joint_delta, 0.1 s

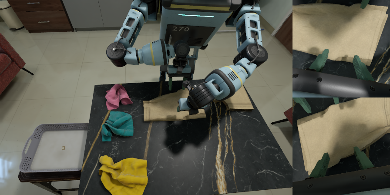R joints 93 25 -82 128 -134 101 86, 411 -52 827, 38 5 -92, 15 -99 0, 63. L joints 107 0 -82 53 -89 97 -115, 543 -10 825, -31 -5 -95, -21 98 2, 63. Torso joints 376. Base. Camera 956 -174 1471, -58 -5 -81, -10 100 1

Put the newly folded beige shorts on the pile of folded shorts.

R491491493492485494508500 L496474497457498496451500 B500500500
